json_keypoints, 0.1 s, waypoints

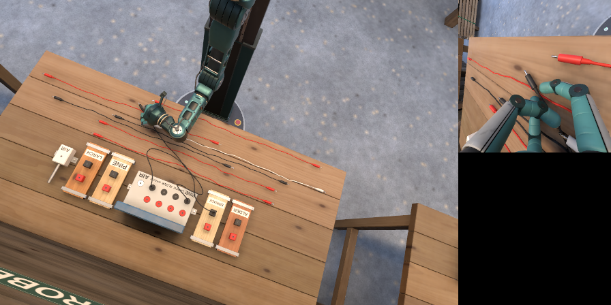R 311 -239 15, -25 -64 -72, 26 68 -69, 27, tips 0 29 106, 16 9 146, -15 9 146. Base. Camera 728 119 1194, -31 5 -95, -34 93 16
{"arm": {"points": [341.0, -161.9, 102.2, 305.3, -255.1, 31.5, 317.6, -223.2, -1.0], "thumb": [0.0, 29.4, 106.4], "index": [16.0, 9.3, 145.9], "middle": [-15.3, 8.9, 146.4]}, "base": [0.0, 0.0, 0.000]}

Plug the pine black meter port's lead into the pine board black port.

{"arm": {"points": [341.8, -161.3, 109.2, 304.3, -258.9, 42.9, 320.1, -218.0, 1.3], "index": [23.0, 13.3, 150.9], "middle": [-25.3, 14.8, 151.4]}}
